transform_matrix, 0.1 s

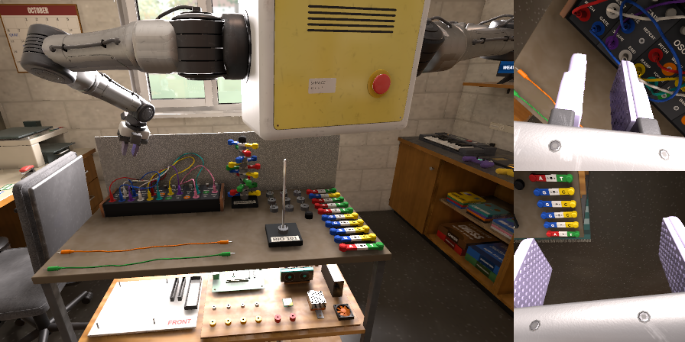R 366 -420 471, 0 0 -100, 0 -100 0, 94. L 529 496 251, 19 40 -90, 36 -88 -31, 24. Camera -514 268 528, 91 -23 -36, -25 -97 -1
right matrix: 1.000 0.001 0.000 0.366 0.001 -1.000 -0.001 -0.420 0.000 0.001 -1.000 0.471; gripper: 0.094
left matrix: 0.915 0.358 0.188 0.529 0.263 -0.880 0.396 0.496 0.307 -0.313 -0.899 0.251; gripper: 0.024

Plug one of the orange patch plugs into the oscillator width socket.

right matrix: 1.000 0.002 0.000 0.366 0.002 -1.000 -0.001 -0.420 0.000 0.001 -1.000 0.471
left matrix: 0.969 0.208 0.134 0.516 0.131 -0.891 0.434 0.502 0.210 -0.403 -0.891 0.281
